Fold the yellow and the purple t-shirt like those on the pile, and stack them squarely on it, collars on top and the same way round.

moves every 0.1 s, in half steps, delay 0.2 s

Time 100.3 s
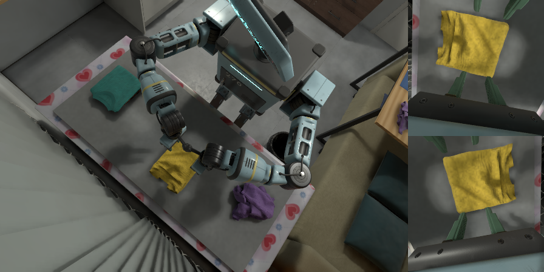C571 R509738313504599485438491422044e473686390 L535739292485599501562509578044e618687274

R521540526495500503500 L524540527497500503500
R515542519497500503500 L515542519497500503500
R510546514499500502500 L509548512497500503500
R506554509 L506554509
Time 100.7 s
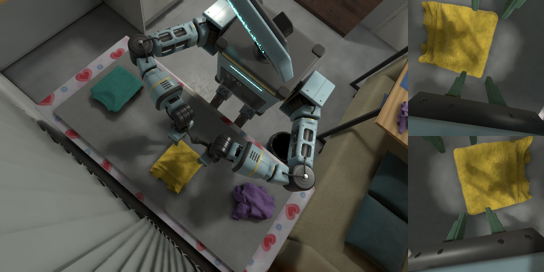C571 R515746320501598481438486423044e471689393 L542747299482598497562513577044e623690272

R503558505 L505558505
R503550503 L503548503
R501538502 L501538502
R500520500 L500520500
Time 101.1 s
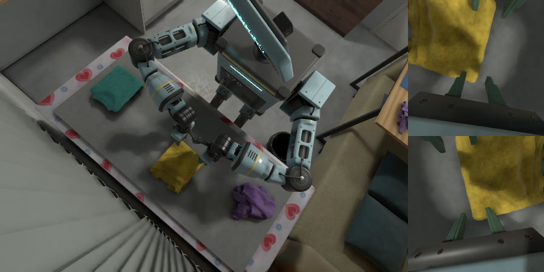C571 R517757322500598481438484423044e471695394 L544758301481598496562515577044e624696272

hold
L500500500
hold
hold
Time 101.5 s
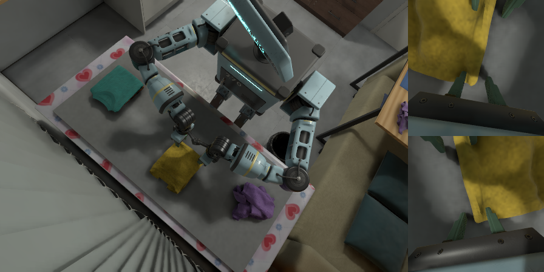C571 R517762322500598481438484423044e471697394 L544763302481598496562515577044e624699272

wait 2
R500502500 L500502500
R500504500 L498504501
L498506499
R500504500 L498506499
L500506500
R500504500 L500506500
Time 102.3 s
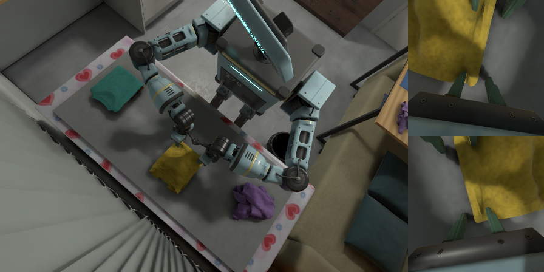C571 R517762322500598481438484423044e471698394 L544764302481598496562515577044e624699272

L500506500
R499504498
hold
hold
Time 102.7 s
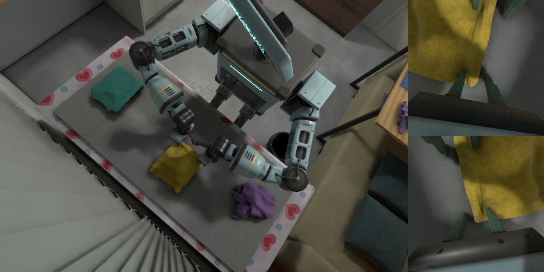C571 R517763322499598480438484423044e471698394 L544764302481598495562515577044e624700272

R500502500
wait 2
R500502500500500500460 L498506499500500500460
R499502498500500500460 L498504499500500500460
R497502497500498500460 L497504497500500500462
R497502497 L499504498
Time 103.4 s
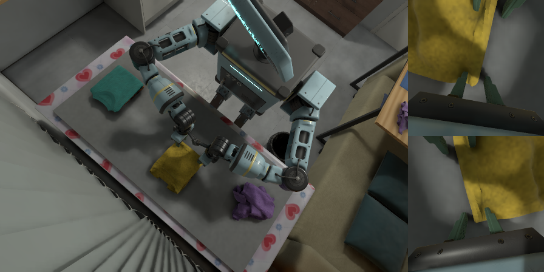C571 R517763322499598480438484423033e472698393 L544765301481598495562516577030e623700272

R497504497 L499506496
R497508495 L499508496
R497506495 L498508494
R497504495 L498506492
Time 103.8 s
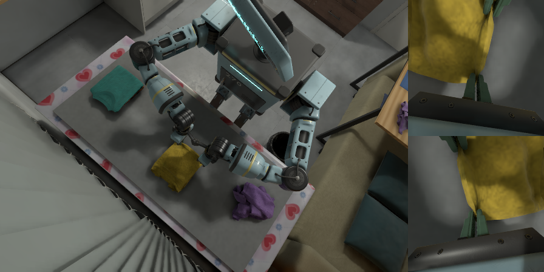C571 R516762321499598480439484423006e472698393 L543764301481598495562516577006e623700273

R496504493 L498506492
R496504493
hold
hold
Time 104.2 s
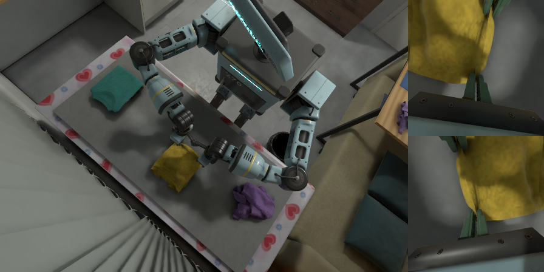C571 R516762321499598480439484422006e472698393 L542764300481598496562515577006e623700273

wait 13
R503502505 L507502502500498500500
R511498518499498498500 L514494513500496500500
R516494531499496498500 L520488528500494500500
R516490539500494500500 L523484542499492498500
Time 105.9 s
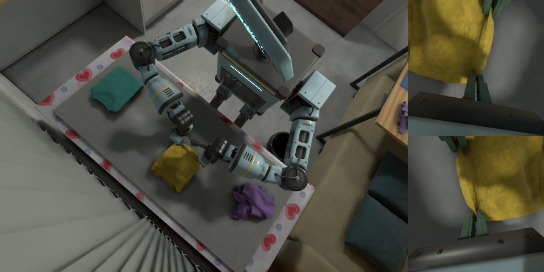C571 R516762321499598480439484422006e472698393 L543764301481598496562516577006e623700273

R513488542502488499500 L523484550499488498500
R508490539503486497500 L518488553501484498500
R503494536503484497500 L514494552503482497500
R499496535503482497500 L510498555505482497500e475500508
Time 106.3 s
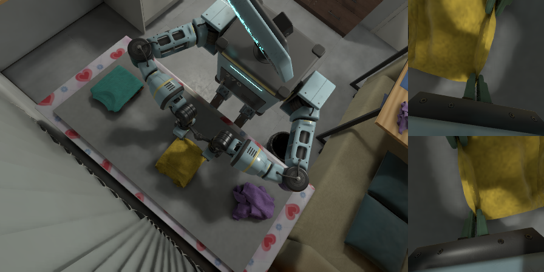C571 R519760328501598480443484419006e469697398 L547761308481598494557515581006e623699272

R494498534503478497500 L507500558506480498500e468502510
R492500533504476499500 L504500555504478499500
R486504533506476498500 L500504556503476497500
R480498526506476498500 L494498555504476499500
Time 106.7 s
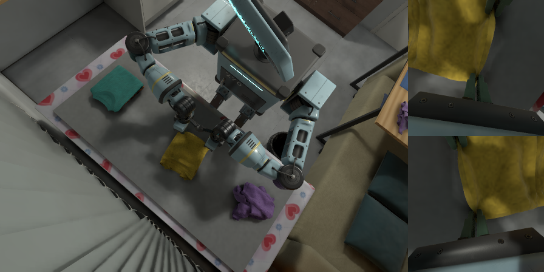C571 R519759336506598483454487412006e467696404 L549759320483598495545512588006e617699274

R479500524506474498500e492490527 L489502554506474498500
R479500522504472499500e494490524 L486502551506474498500
R476500519504472499500 L483500548506474498500
R475504517506474498500 L481502546506472498500
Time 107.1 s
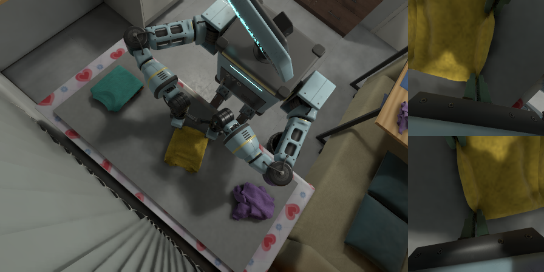C571 R515759342509599488471491405006e465695410 L548760332486599495529509595006e608702278

R474500511506474500500 L478500541504472499500
R471500508506472500500 L475500540504474499500
R472502505504472499500 L474500536504474501500
R472502503504474499500 L471500532506474500500
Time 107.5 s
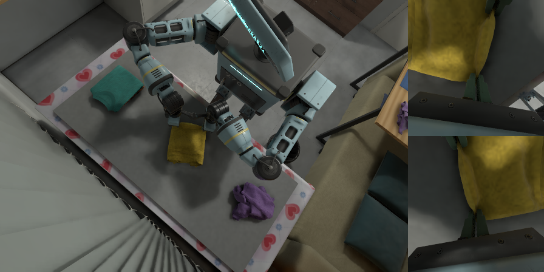C571 R510759345512599493490494401006e464694414 L544760342488599495509506599006e599704284

R473500499504474501500 L471502530506474500500
R472500495504474501500 L470500528504474501500
R474500494504472501500 L467500525504472501500
R475500492505472503500 L467500523504472501500
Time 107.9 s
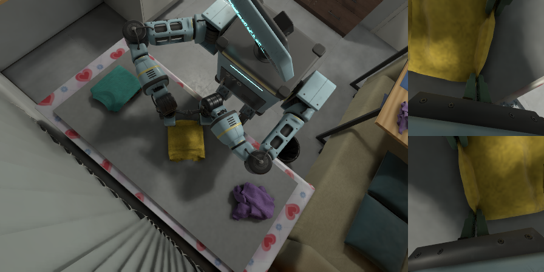C571 R504759346513599499510498401006e464694415 L538760349489599497490502599005e591707290

R475500490505474503500 L468502521505474503500
R474500488504474501500 L465500517505474503500
R476500486504474501500e505492480 L464500513505474503500
R477502483505472503500e506490476 L464500513504474501500
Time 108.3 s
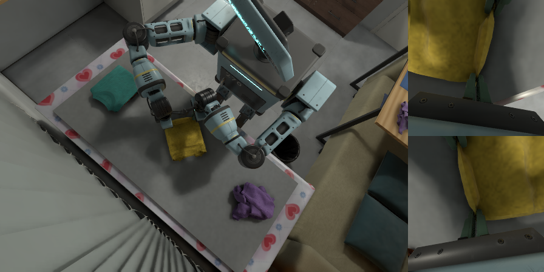C571 R499759344511599505529501404006e464694412 L531760354488599497470499595005e586709296

R480504480503472503500 L466504511505474503500
R482506478503474503500 L465506509505474503500e484502519
R480510478503474503500 L464510503503474503500
R482514480505474503500 L465512501503474503500
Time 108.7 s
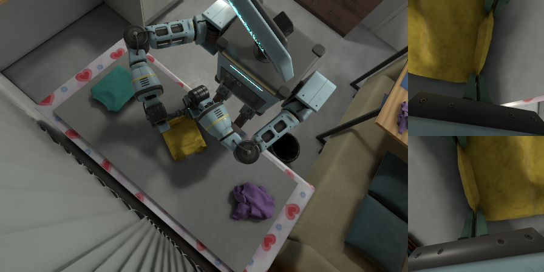C571 R494760341508599510548505412006e465693407 L523760357487599498452495588005e581711301

R485514483502478501500 L473512501503478503500
R490508486501484502500 L480508501502484501500
R494506491501492502500 L489506499
hold
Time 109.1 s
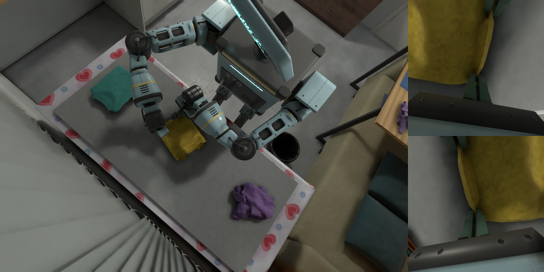C571 R490762337505599514563508423006e468694402 L516762357486599498437492577005e579712304

hold
hold
L498502501
hold
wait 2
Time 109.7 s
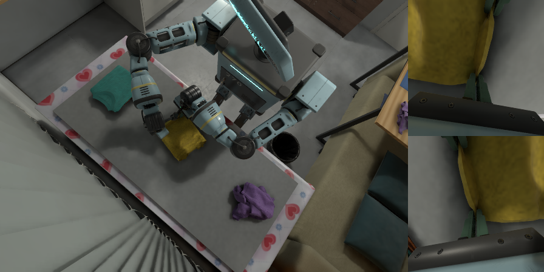C571 R489762336504599515566509425005e468694400 L515763358486599498435492575005e578712305

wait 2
R494504502500502500524 L495496503502498501525
R491500504 L492492508
R491496504498500501500 L492486510
R491490506 L494478508
R493480506 L495472505
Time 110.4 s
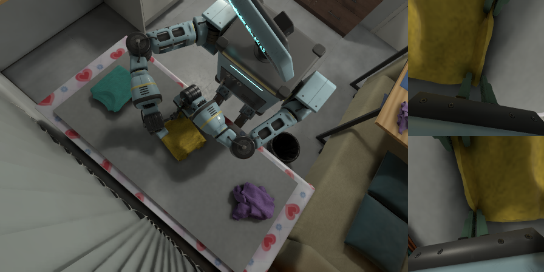C571 R489762336504599515565509425006e468694401 L514762358485599499434491575028e578712306

R497472505 L497470503
R499466502 L499468502
R499464502 L499466502
R498466501 L499470502
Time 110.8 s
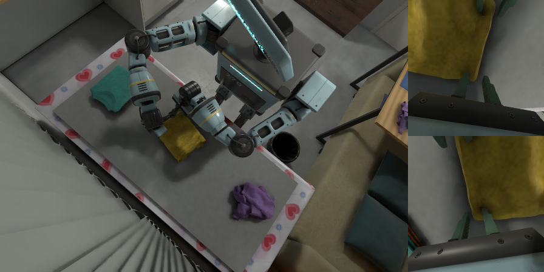C571 R487758337504599514566508425029e467692403 L513757360485599499434491575030e576709307

R498474501 L498478501
R500486500
hold
hold
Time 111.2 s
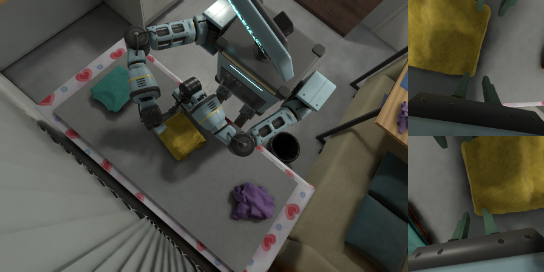C571 R487751337504599514566508425029e467689404 L513751360485599499434491575030e575706307

hold
R506494498500508500514e500490500 L516494492498508501514
R512486497498516499500 L534486481498516499500
R519478495498526499500 L552478470495526497500e530482457
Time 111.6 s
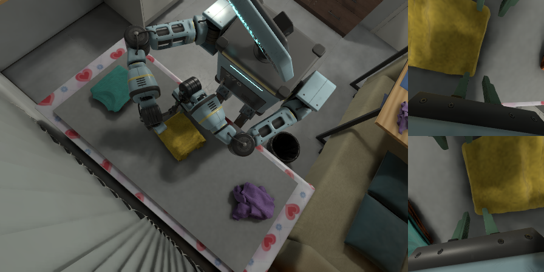C571 R487750337504599514565508424029e467689404 L513750360485599499435491575031e575706307

R525472493495534497500 L563474463495534497500e540478448
R529472492495536497500 L566474458493536498500
R528476495495536497500 L561476457493536496500
R530480496495536497500 L559478458493538496500
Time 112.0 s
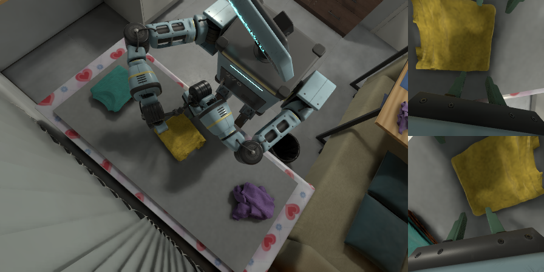C571 R492745336508599510548505412043e467686404 L524745353486599499451494587044e581703298

R528482497495538497500 L555482459495538497500
R530488496496536499500 L550490460497536497500
R531490498498536501500 L545492457497536497500
R531494500500538500500e500488500 L542494456498538499500
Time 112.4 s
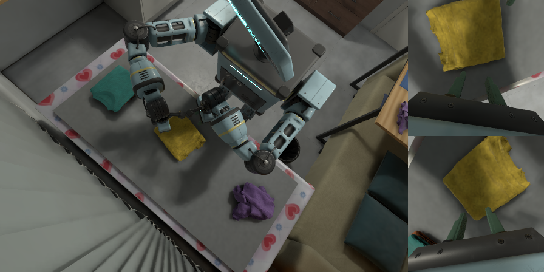C571 R498741335512599504522501403043e466685406 L537741344487599498477499597044e591700289

R530494503500538500500 L538494455498538501500
R533496506500538500500 L535494452500538500500
R534494506498538501500 L531494451500536500500
R533496506500538500500 L526496450499536498500
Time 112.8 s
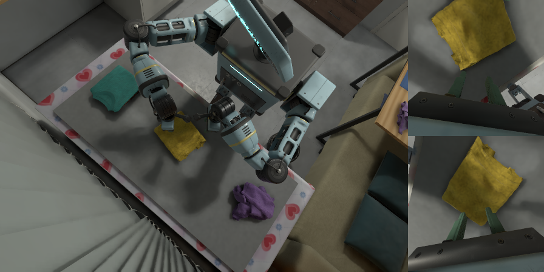C571 R505740336512599500495501400043e466683406 L546740335487599500505500600044e603700281

R533496506500536500500 L524498448499538498500e555492480
R534496506500536500500 L521498447500538500500
R536496505500538500500 L519496447498538501500
R538500505500538500500 L516498450498538501500
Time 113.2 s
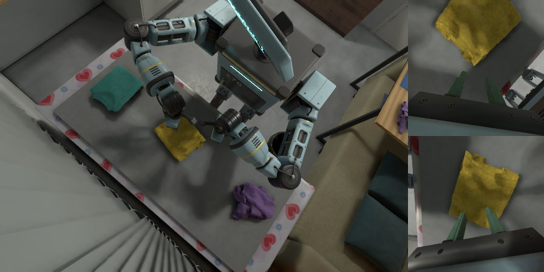C571 R512739337511599496468500405043e467682405 L551739324488599504533500595044e615700275

R538500503500538500500e508486483 L515498453500538500500
R539500500500538500500 L514500457499538498500
R541500500500538500500 L512500460499536498500
R547500498500536500500 L510500460498536501500
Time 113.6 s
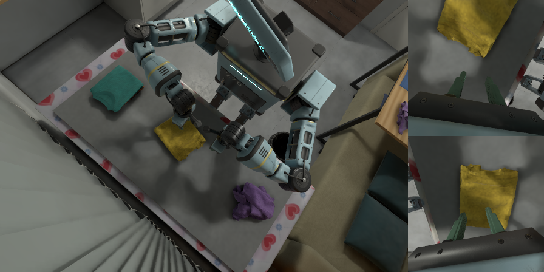C571 R520738338510599493442500418043e468680403 L555738313490599507558500582044e625699272

R551502497500538500500 L510502458498538501500
R554502494500538500500 L512504460500538500500
R556504492500538500500 L510504458500536500500
R560504491500538500500 L508504459500538500500
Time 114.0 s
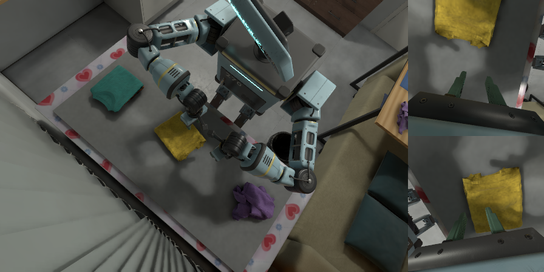C571 R531739337507599491422500438043e471678396 L557738304492599509578500563044e631699271

R559506489498538501500e534486450 L506506461498538501500
R558506485498536501500 L504506466498538501500e508496498
R556506483500538500500 L502504468498538501500e504494499
R551504481500538500500 L499502473500538500500e498496501
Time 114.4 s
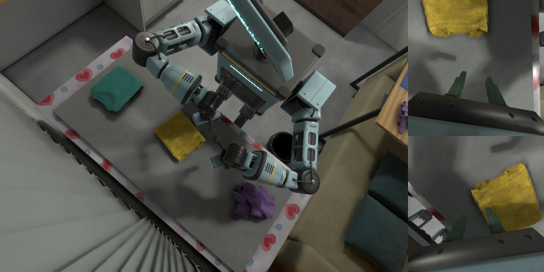C571 R543740335504599489408500462043e477676386 L559740296495599511592500539044e634700271

R546506478499538498500 L497508480499538498500e492500502
R543504474499538498500 L494506485499538498500
R542504471499538496500 L493504487499536496500
R540506471498536494500 L493506489498536494500
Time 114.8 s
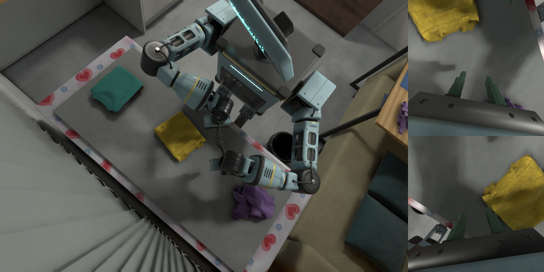C571 R554741330502599488401500489043e486674376 L559741291499599512599500511044e634699271

R540506471498536494500 L493506489497538497500
R540506471498538494500 L494506491497538497500
R538506472497538495500 L496504491498536494500
R538504472497536495500 L496504493498536494500
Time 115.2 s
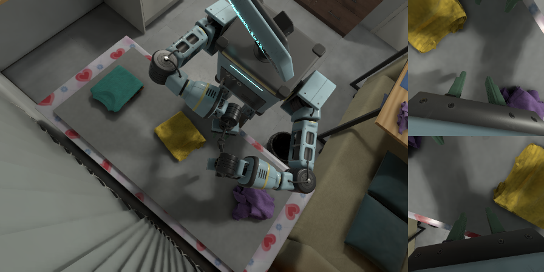C571 R563742324502599488401504517043e494675368 L557742288505599511599496483044e630699271

R536504472499534496500 L496506493498536494500e484482500
R531504475499530496500 L497506495499530496500e487472499
R522504482499522496500 L497502497499520498500
L498500501499510498500
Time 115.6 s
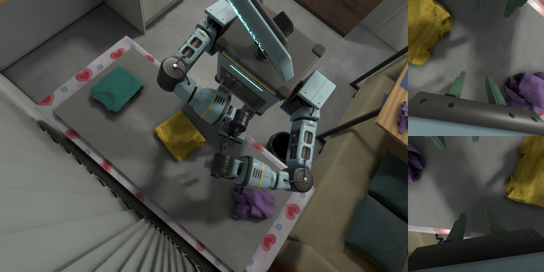C571 R570743318501599486410507542043e502677362 L556743286512599508590492458044e626697272

hold
R500500500 L500500500
hold
hold
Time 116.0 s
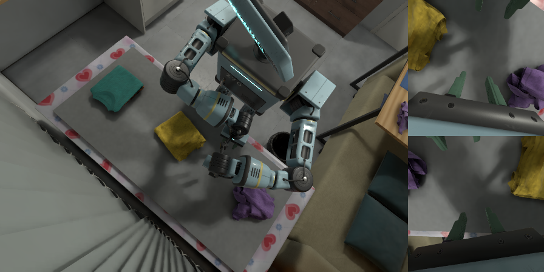C571 R572743316502599486413509548043e505677361 L556743286514599507587491452044e624695272

B500497497
B501491491
R496500501500502500500 B502485483
B502480477
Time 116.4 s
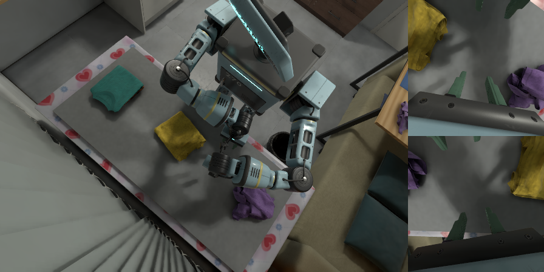C571 R572743316502599486413508548043e505677361 L555743287514599507587491451044e624695272

B502475471
B502470466
B503467463
B503465461
